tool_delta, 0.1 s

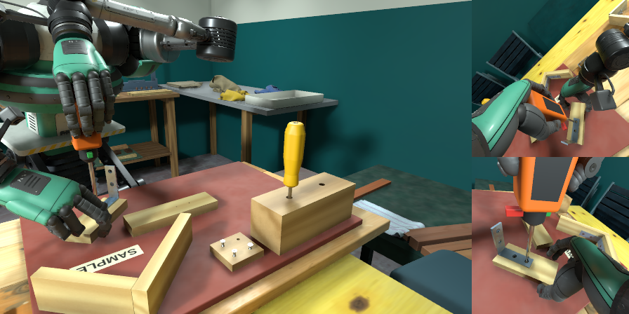R -254 280 445, 14 93 35, 98 -8 -15, 58, tips 15 10 124, 24 83 126, 7 83 125, -10 40 66, -22 39 59. L -256 118 491, -1 100 2, -48 -2 88, 35, tips 16 -24 124, 21 -75 125, 4 -74 126, -12 -74 122, -28 -71 109. Base. Camera 312, 0 33 94, 100 0 0

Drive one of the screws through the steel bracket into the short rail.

R500500500i500500500m500500500r500500500l500500500 L499500499500500500485t501458481i499521495m501519493r500508498l500500500 B500500500
